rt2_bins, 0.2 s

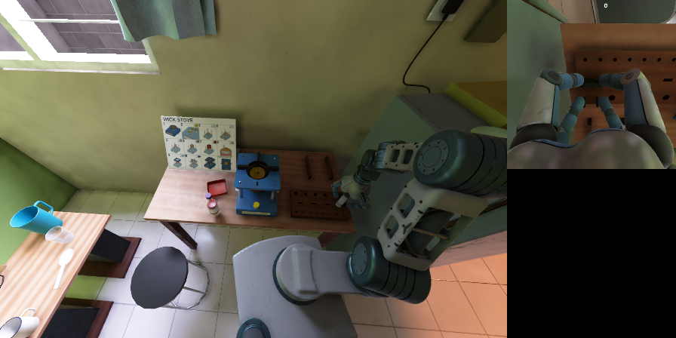R 294 -310 81, 0 1 -100, 86 51 0, 45, tips 0 -32 158, 32 0 157, 0 32 157, -32 0 157. Base. Head -11 52. Camera 14 148 771, 60 -12 -79, -19 -98 0

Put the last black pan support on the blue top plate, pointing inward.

0 127 127 123 128 128 128 184 128 128 128 128 128 128 128 128 128 128 128 128 128 128 128 128 128
